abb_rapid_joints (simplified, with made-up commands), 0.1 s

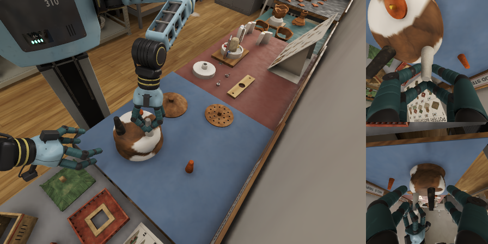R joints 86 54 -96 102 -54 55 24, 455 -81 963, -7 70 -71, -99 -13 -3, 74, tips 19 -45 131, 19 45 131, -19 45 131, -19 -45 131. L joints 110 43 -115 110 -87 54 115, 500 98 967, 26 -27 -92, 64 76 -4, 13, tips 18 14 129, 19 -15 130, -19 -4 126, -19 5 126. Torso joints 692. Camera 795 -44 1436, -42 42 -81, 62 78 8
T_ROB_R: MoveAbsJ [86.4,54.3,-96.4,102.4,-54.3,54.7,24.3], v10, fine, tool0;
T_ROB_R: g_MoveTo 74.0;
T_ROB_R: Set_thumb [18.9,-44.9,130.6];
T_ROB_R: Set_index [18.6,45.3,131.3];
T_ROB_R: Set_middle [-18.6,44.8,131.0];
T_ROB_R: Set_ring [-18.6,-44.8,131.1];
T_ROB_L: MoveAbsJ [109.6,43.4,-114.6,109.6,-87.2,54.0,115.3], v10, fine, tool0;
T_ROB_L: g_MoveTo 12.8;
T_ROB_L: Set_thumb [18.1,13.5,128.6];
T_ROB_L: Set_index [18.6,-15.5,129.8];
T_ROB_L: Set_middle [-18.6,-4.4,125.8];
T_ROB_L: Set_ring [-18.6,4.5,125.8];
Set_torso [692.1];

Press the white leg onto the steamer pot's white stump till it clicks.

T_ROB_R: MoveAbsJ [86.4,53.9,-96.3,101.8,-54.1,55.0,24.2], v30, fine, tool0;
T_ROB_R: g_MoveTo 74.2;
T_ROB_R: Set_thumb [18.9,-45.7,130.6];
T_ROB_R: Set_index [18.6,45.2,130.5];
T_ROB_R: Set_middle [-18.6,45.2,131.0];
T_ROB_R: Set_ring [-18.6,-44.7,131.4];
T_ROB_L: MoveAbsJ [108.2,42.9,-115.3,108.9,-88.2,52.6,115.5], v80, fine, tool0;
T_ROB_L: g_MoveTo 0.0;
T_ROB_L: Set_thumb [18.4,-20.5,105.7];
T_ROB_L: Set_index [18.6,33.5,85.9];
T_ROB_L: Set_middle [-18.6,31.9,91.2];
T_ROB_L: Set_ring [-18.6,-31.9,91.2];
Set_torso [690.6];
